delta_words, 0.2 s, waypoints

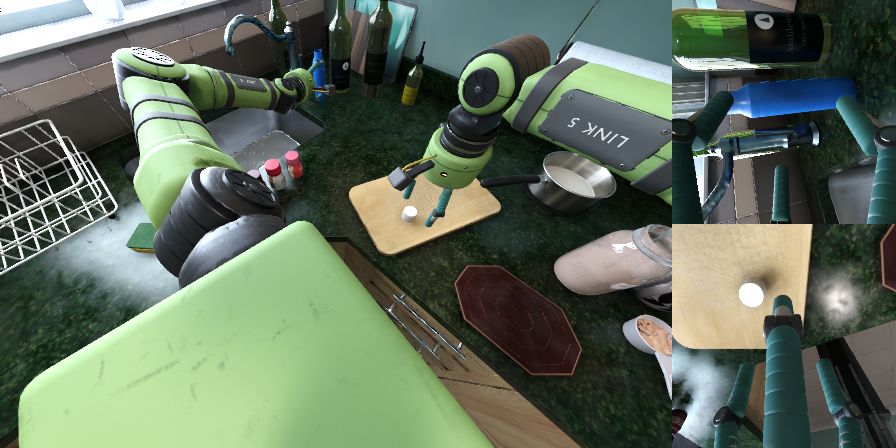R 177 354 260, 0 100 1, 82 0 -57, 69. L -73 378 778, 28 27 92, 41 84 -37, 90. Camera 1395, 0 86 52, 100 0 0

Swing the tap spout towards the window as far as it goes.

R left 1 up 6 near 5 tipaway 0 L left 28 up 26 near 38 tipaway 2 ccw 7 tipleft 2
